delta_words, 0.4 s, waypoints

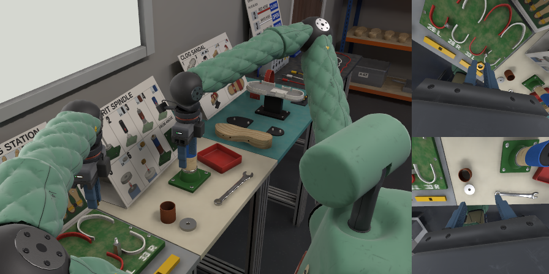R -47 630 972, 0 100 -1, 33 1 94, 64. L -254 604 747, 0 100 0, 9 0 100, 16. Camera 1681, 0 50 86, 100 -1 0

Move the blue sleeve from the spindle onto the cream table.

R left 1 down 8 away 144 tipaway 0 L right 0 close 7
